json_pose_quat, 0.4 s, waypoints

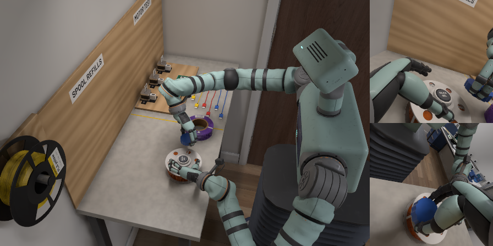R 490 -24 958, -1 0 -100, -71 70 0, 49, tips 12 6 105, 18 68 105, 3 68 105. L 481 77 936, 34 -86 -37, -94 -33 -9, 81, tips 13 11 103, 18 -89 104, 3 -90 105. Base. Camera 315 813 1839, 16 -71 -68, -98 -22 0
{"right": {"position": [0.490, -0.024, 0.958], "rotation": [0.004, 0.387, -0.922, 0.000], "gripper": 0.049, "thumb": [0.012, 0.006, 0.105], "index": [0.018, 0.068, 0.105], "middle": [0.003, 0.068, 0.105]}, "left": {"position": [0.481, 0.077, 0.936], "rotation": [0.294, 0.661, -0.499, 0.476], "gripper": 0.081, "thumb": [0.013, 0.011, 0.103], "index": [0.018, -0.089, 0.104], "middle": [0.003, -0.090, 0.105]}, "base": [0.000, 0.000, 0.000]}

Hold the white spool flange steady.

{"right": {"position": [0.493, 0.035, 0.943], "rotation": [0.001, 0.467, -0.884, 0.002], "gripper": 0.034, "thumb": [0.013, 0.026, 0.103], "index": [0.017, 0.054, 0.104], "middle": [0.004, 0.060, 0.104]}, "left": {"position": [0.481, 0.077, 0.937], "rotation": [0.294, 0.661, -0.500, 0.476], "thumb": [0.013, 0.011, 0.104], "index": [0.018, -0.089, 0.105]}}
